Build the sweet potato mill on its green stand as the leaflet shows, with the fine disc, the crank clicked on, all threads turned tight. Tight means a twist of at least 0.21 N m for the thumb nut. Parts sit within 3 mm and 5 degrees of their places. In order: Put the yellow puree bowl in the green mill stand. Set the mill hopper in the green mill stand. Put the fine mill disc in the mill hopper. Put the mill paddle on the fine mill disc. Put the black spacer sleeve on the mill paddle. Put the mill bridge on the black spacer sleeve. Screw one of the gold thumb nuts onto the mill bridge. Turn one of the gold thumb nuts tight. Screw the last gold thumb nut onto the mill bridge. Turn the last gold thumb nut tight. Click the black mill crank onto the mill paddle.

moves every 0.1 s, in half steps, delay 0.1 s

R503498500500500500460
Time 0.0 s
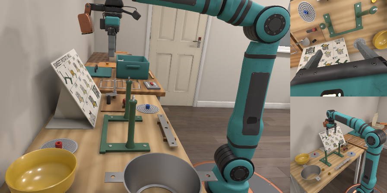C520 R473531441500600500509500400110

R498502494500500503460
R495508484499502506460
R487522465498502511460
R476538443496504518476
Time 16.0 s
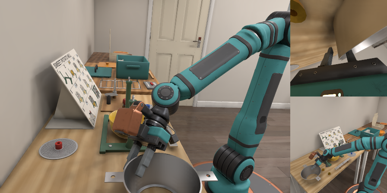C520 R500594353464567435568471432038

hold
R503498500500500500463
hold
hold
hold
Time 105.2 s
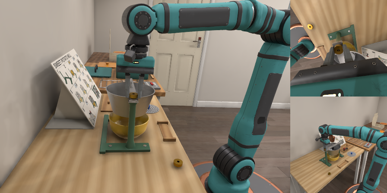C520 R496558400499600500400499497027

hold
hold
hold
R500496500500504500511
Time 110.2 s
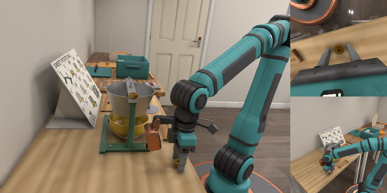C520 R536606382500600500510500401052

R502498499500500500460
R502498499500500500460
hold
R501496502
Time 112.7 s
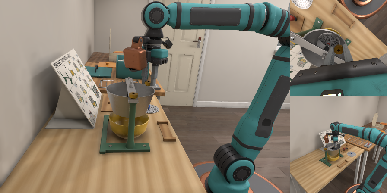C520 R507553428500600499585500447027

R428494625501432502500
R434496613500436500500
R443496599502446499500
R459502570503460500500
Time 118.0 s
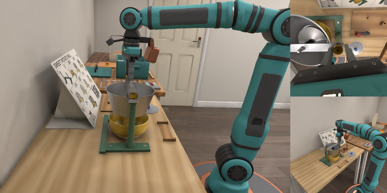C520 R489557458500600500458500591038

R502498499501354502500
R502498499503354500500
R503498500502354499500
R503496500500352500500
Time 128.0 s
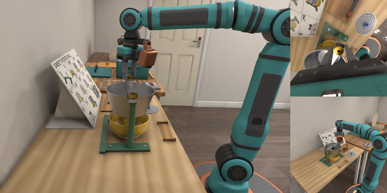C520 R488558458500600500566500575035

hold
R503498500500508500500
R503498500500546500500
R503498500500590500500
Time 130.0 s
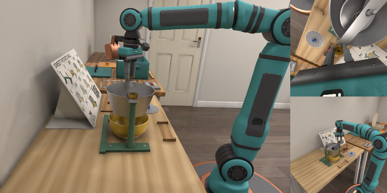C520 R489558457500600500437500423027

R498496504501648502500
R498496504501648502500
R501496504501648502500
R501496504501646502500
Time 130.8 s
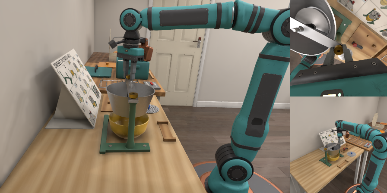C520 R488558457500600500429500571027

R502496503500602500500
hold
hold
hold
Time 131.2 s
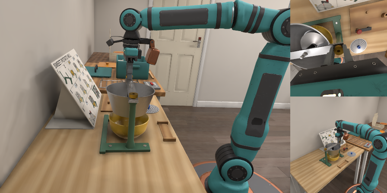C520 R488558457500600500485500599027

hold
hold
R504496502500500500511
hold
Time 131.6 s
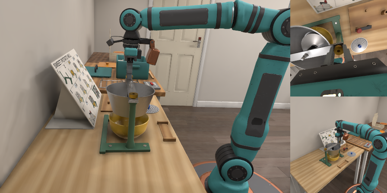C520 R488558457500600500488500599027

hold
hold
R500498500500474500500
R502498499500430500500
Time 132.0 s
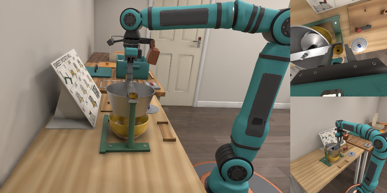C520 R489558458500600500487500599038

R502498499500388500500
R502498499501364502500
R503498500501356502500
R503496500501354502500
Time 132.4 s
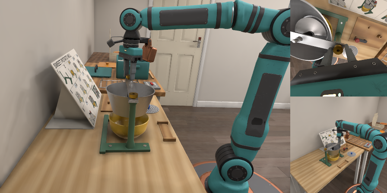C520 R488558458500600500434500575038

R503496500503354500500
R502498499503354500500
R502498499502352499500
R502498499500352500500
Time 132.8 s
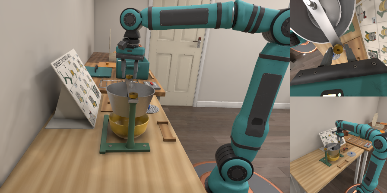C520 R489558458500600500400500501038

R503498500500352500500
R503498500500354500500
R503498500500354500500
R502498499500354500500
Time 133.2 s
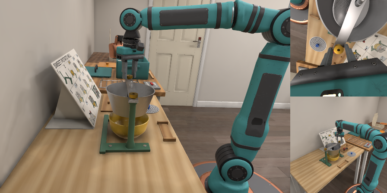C520 R489558458500600500432500426038

R502498499500352500500
R502498499500352500500
R503498500500352500500
R503498500500354500500
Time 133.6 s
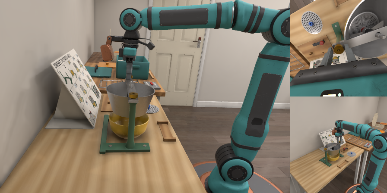C520 R489558458500600500509500400038

R503496500500354500500
R502496499500354500500
R502498499500354500500
R502498499500352500500
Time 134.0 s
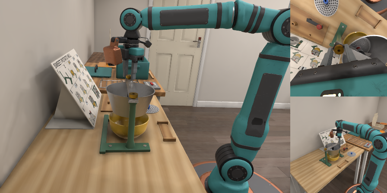C520 R489558458500600501580501440038

R503498500500352500500
R503498500500352500500
R502498499502354499500
R502498499502354499500
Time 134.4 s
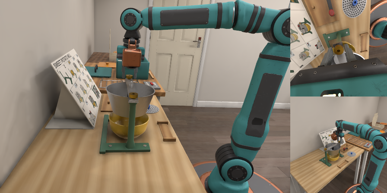C520 R489558458499600500598501520038

R502498499502378499500
R500498500500422500500
hold
hold
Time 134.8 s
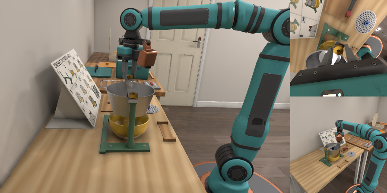C520 R489558458499600500568500574038

R503498500500498500462
hold
hold
hold
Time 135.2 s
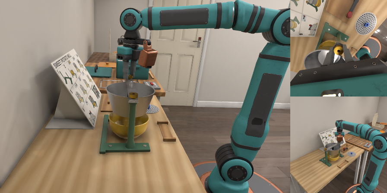C520 R488558458499600500566501575027

R503498500500526500500
R503498500500570500500
R503498500500612500500
R502498499500636500500
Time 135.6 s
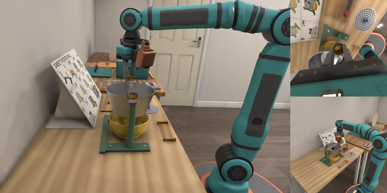C520 R488558458499600500580501560027

R502498499500644500500
R502498499498646501500
R502498499498646501500
R502496499498646501500
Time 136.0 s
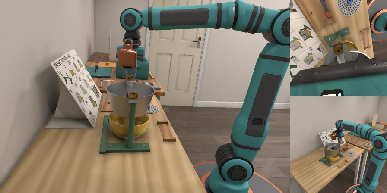C520 R489558458500600501599501483027

R499496498498648501500
R499496498498648501500
R499496498498648501500
R497496500500646503500
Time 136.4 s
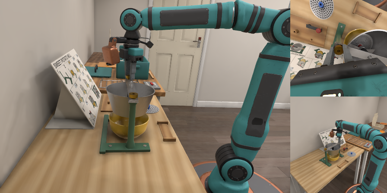C520 R489558458500600501553500415027

R497496500500646503500
R497496500500648503500
R497496502500648503500
R497496502500648503500
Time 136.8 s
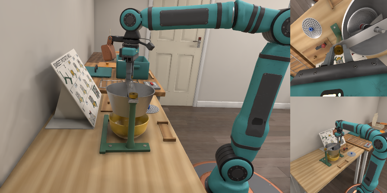C520 R489558457501600500473500404027

R497496502500646503500
R498496504501646502500
R498496504501648502500
R498496504501648502500
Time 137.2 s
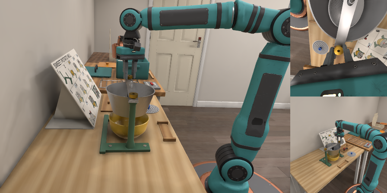C520 R489558457500600500411500455027

R499496506501648502500
R499496506501648502500
R501496504501648502500
R501496504501646502500
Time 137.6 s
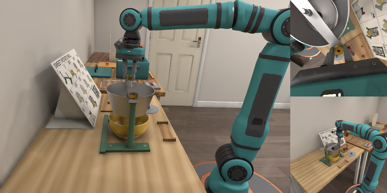C520 R489558457500600499407500537027

R502496506503646500500
R504496505502646499500
R504496505502622499500
R504496505502578499500
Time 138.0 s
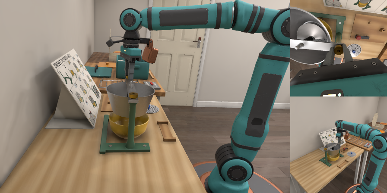C520 R488558457499600499464500593027

hold
R504496502502512499500
hold
hold
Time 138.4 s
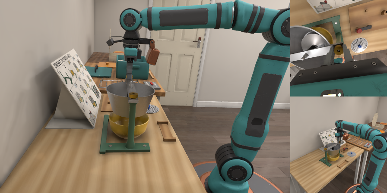C520 R488558457499600500488500599027

hold
R504496502500498500511
hold
hold
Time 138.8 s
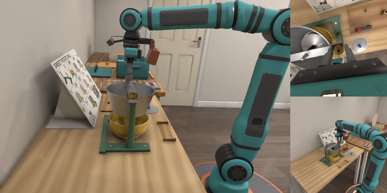C520 R489558458499600500488500599038

R500498500502500499500
R502498499502492499500
R502498499500454500500
R503496500500408500500
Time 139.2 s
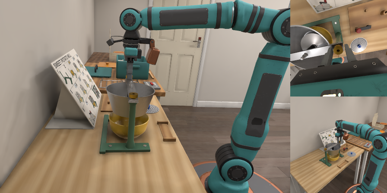C520 R489558458500600500485500599038

R503498500500374500500
R503498500501360502500
R502498499501354502500
R502498499501354502500
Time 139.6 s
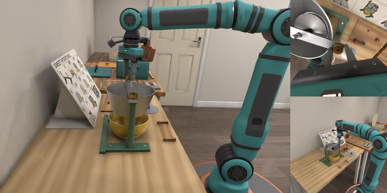C520 R489558458500600500427500568038

R502498499502352499500
R502498499502354499500
R503498500500352500500
R503496500500354500500
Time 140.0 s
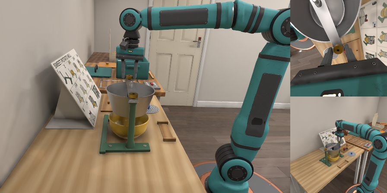C520 R488558458500600500400500491038

R503496500500352500500
R502498499501354502500
R502498499501352502500
R502498499500354500500
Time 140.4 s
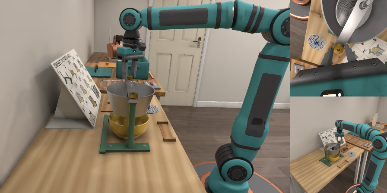C520 R489558458500600500440500420038

R503498500500354500500
R503498500500354500500
R503498500500352500500
R502498499500352500500
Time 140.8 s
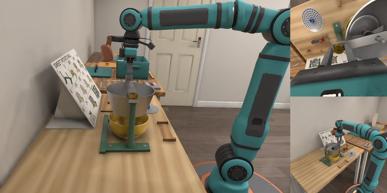C520 R489558458500600500519501402038

R502498499500352500500
R502498499500354500500
R503498500500354500500
R503498500500354500500
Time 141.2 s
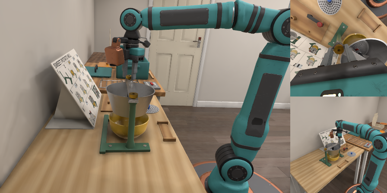C520 R489558458499600500586501449038

R503498500502352499500
R502498499502352499500
R502498499502352499500
R500498500500362500500
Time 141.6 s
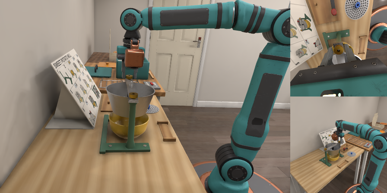C520 R489558458499600500596501529038

R500498500500400500500
hold
hold
R503496500502494499462
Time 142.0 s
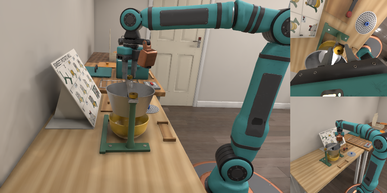C520 R488558458499600500567501574038

hold
R503496500500500500500
hold
R503498500500508500500
R503498500500546500500
